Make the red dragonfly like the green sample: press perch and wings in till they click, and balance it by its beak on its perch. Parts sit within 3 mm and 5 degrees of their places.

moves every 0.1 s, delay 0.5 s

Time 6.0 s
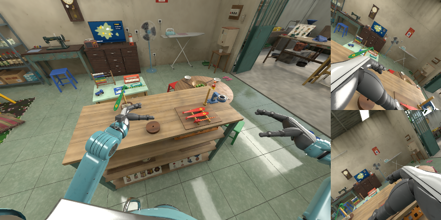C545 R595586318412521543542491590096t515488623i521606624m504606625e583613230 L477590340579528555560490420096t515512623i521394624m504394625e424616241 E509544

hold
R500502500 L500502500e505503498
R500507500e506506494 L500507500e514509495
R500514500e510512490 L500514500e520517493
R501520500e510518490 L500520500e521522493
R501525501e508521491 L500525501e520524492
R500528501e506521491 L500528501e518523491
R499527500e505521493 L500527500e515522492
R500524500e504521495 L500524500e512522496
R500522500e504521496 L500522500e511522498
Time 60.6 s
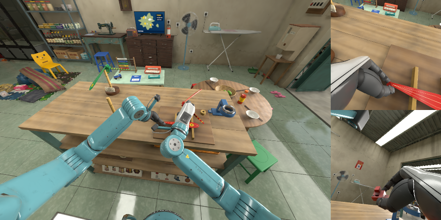C545 R525590347519547586552421532009t515529624i516560626m507545562e558609253 L496615343569572496545453424003t515467625i516442626m506456574e422599284 E509544

Lm500500497
L500499500
L500498500m500500497
R499499500499498501500 L501490500
R497499500499495502500 L501477500m500500497e501492511
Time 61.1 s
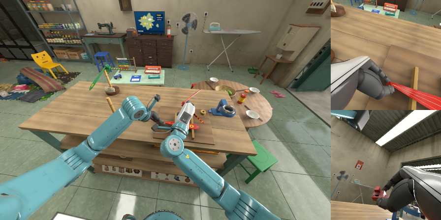C545 R525590347519547586552421532009t515529624i516560626m507545562e558609253 L496615343569572496545453424001t515466624i516443625m506456570e422599284 E509544

R495499501498491504500 L500469500502503500500e500488514
R493498501498489505500 L498470501505507502500m500499497e496487512
R492498502497487505500 L497475501508511503500
R491498502497486506500e515499501 L496480501510514503500
R491498502497486507500e516499502 L494484500511515503500
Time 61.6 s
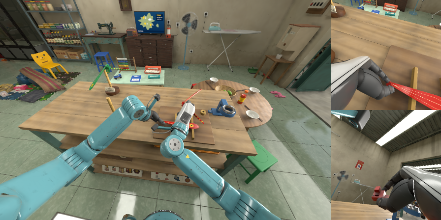C545 R525589347517548586552422534009t515529624i516560626m507545562e559609253 L496612343569572496545453424002t515466624i516443625m506456566e422597286 E509544

R491498502497486507500 L493484500511515503500
R491498502497485506500 L493484500511516503500
R491498502497485506500 L494485500511516503500
R491498502497486507500 L494485500511515503500
R491498503497486507500 L494485499511515503500
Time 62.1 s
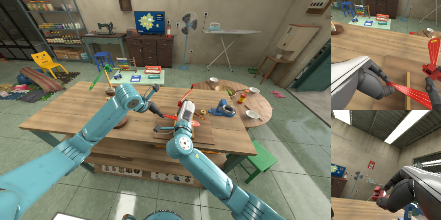C545 R520589347494553585550428548009t515529624i516560626m507545562e565609253 L495599344565575494533465412002t515466624i516443625m506455563e418592290 E509544

R490498503498485507500 L493485499512516503500
R491498503497485506500 L494485500512516503500
R491499503497485506500e519489509 L494484500511515503500
R491498503497486507500t502512497i502487496e519488509 L494485500511515503500
R490499503497486506500t501511497i501488496 L493485499511515503500
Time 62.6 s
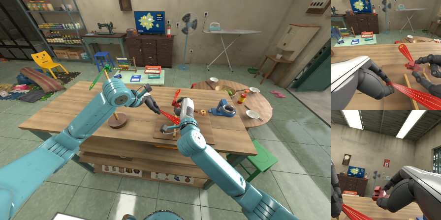C545 R514588348466555577544437564009t515529624i516560626m507545562e572607254 L491591344559580493508486401002t515466624i516443625m506455563e410587290 E509544

R489497503496485505500 L493485499511515503500
R489496503495485503500t501512497i502487496 L494485499511515503500
R488494502494485501500t502515496i503485495 L494485500511515503500
R487493502493486498500t502517495i503482493 L494485499511516503500
R486491502492487494500t502520494i503480492 L493485499511516503500
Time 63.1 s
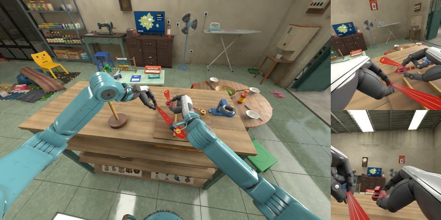C545 R508587349441553562532445577009t515529624i516560626m507545562e581602258 L488583343552585495480506402002t515466624i516443625m506455563e403582290 E509544

R487491502491488492500t502522492i504478490 L493485499511515503500
R487491502491489491500t502525491i504476489 L493485499511515503500
R487491501492489491500i502476489 L494485499511515503500
R486491501492490491500t506524492 L494485499511515503500
R487491501492490492500t509523492i498476489 L493485499511515503500
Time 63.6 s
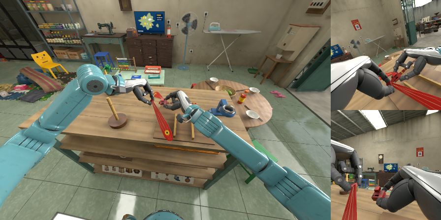C545 R501585350428557539511454588009t516529624i516560625m507545562e589588269 L484575343546589499453523415002t515466624i516443625m506455563e398577289 E509544

R488491501492491493500 L493486499511515503500
R489492501493491493500t509525491i502477490 L494487499510514503500
R490494501494492494500t505522493i503480492 L495490499509513503500
R491494501495493495500t502515496i502487496e490479510 L497493500508511502500
R493495501495494495500t499511497i501491497 L499498501507510502500
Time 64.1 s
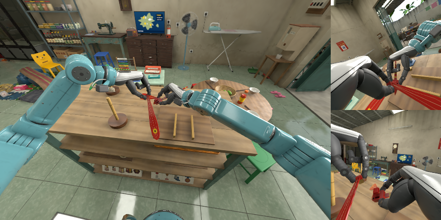C545 R494581350433572515488468594008t512530624i519559625m507545562e589569282 L480568343542591505431536437002t515466624i516443625m506455563e395573290 E509544

R494495501496495496500i502490496 L502506503505507502500
R494497500497496496500i502489496 L505514504503504501500
R495497500498497497500t499510497 L506516504
R496498500498497498500 L505514504
R497498500 L504509502
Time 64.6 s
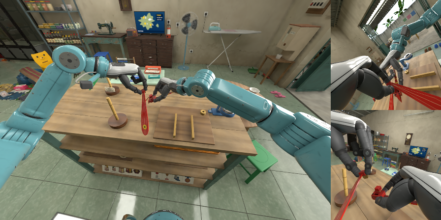C545 R489577350440580497471481594009t519529624i515560626m507545562e583557288 L478562343540591512417541461002t515466624i516443625m506455563e395571292 E509544

Lt503483495
R500500500500500499500
hold
R500500500
hold
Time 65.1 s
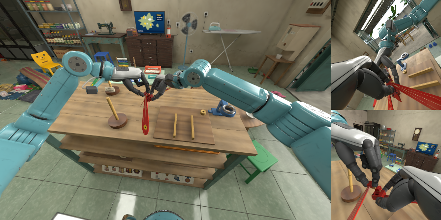C545 R486576350445583489464488592009t518529624i516561625m507545562e579554290 L480568345539591513415541468002t515466624i516443625m506455563e397574291 E509544

Rt499511497
L500500501
L500502502499502500500
L500503502497504500500
L500504502496504500500
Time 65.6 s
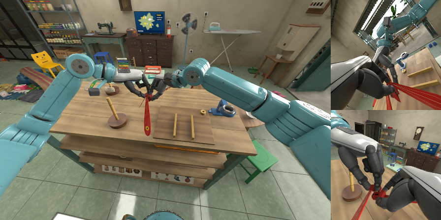C545 R486576350446583489464488592009t518529624i516561625m507545562e579553290 L480569344539591513415541468002t516466625i516443625m506455563e397574291 E509544

L500504502497503500500
L501503502498502499500
L501502501498502500500
L500501501
hold
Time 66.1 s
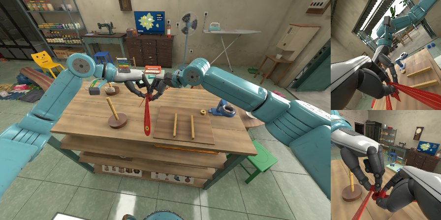C545 R486576350445583489464488592009t516529624i516561625m507545562e579553290 L480569345540591509414540469002t516466625i516443625m506455563e399574292 E509544

hold
Rt499510497 L500500499501498499500
L500500498502497499500
hold
L501500499501498499500
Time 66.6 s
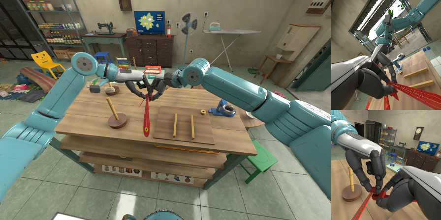C545 R486576350445583489464488592009t516529624i516561625m507545562e579553290 L481571346540592505413539471002t516466625i516443625m506455563e400574293 E509544

hold
hold
hold
L500501499501497501500
L501502499503495501500
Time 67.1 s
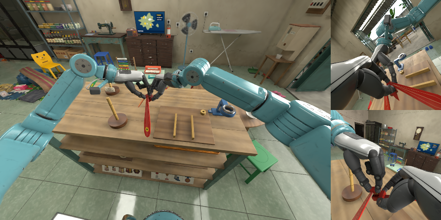C545 R486576350445583489464488592009t515529624i516561625m507545562e579553290 L481571345541591508414541469002t516466625i516443625m506455563e399575292 E509544

L502502499503496500500
L501503500
L501503501
hold
L501501500
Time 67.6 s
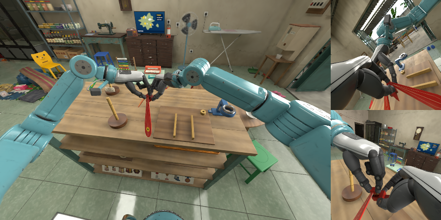C545 R486576350445583489464488592009t515529624i516561625m507545562e579553290 L481571345540591511415541467002t516466625i516443625m506455563e398575291 E509544

hold
hold
hold
L500501500501499500500
L501502500501498500500
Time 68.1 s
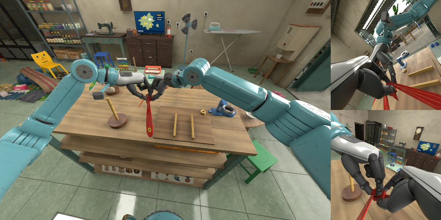C545 R486576350445583489464488592009t515529624i516561625m507545562e579553290 L482572345540591513416542466002t516466625i516443625m506455563e397576290 E509544

L501502500
L501502500
Rt502511498
L500501500
Lt501483494i502515495
hold
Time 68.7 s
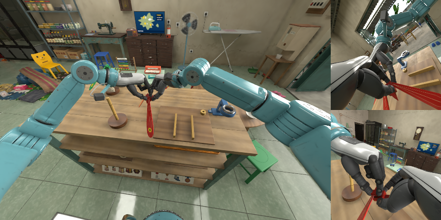C545 R486576350445583489464488592009t515529624i516561625m507545562e579553290 L482573345540590515417543465002t516466625i516443625m506455563e397576290 E509544

hold
hold
hold
Lt501490497i502510497
Lt500498500i500502500
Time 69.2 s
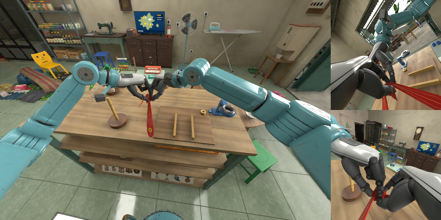C545 R486576350445583489464488592009t515529624i516561625m507545562e579553290 L482573345540590515417543465002t516465625i516442626m506455563e397576290 E509544

Lt500501500i500499500
Lt500501500i500499500
Lt500502499i500498499
Lt500502500i499498500
Lt500507499i499492499m500501503
Lt500512500i499488500m500501504
